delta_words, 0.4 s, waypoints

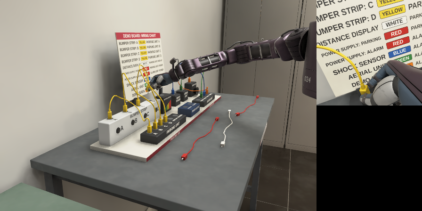R -44 239 1196, -69 57 -45, -55 0 83, 2, tips 12 29 105, 13 49 107, 6 38 53, -9 36 47, -18 34 43. Base. Camera 396, 0 26 97, 100 1 0

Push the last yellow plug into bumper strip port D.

R right 3 down 9 near 4 close 2t502517494i503482493m500499501r500500500l500500500 B500500500
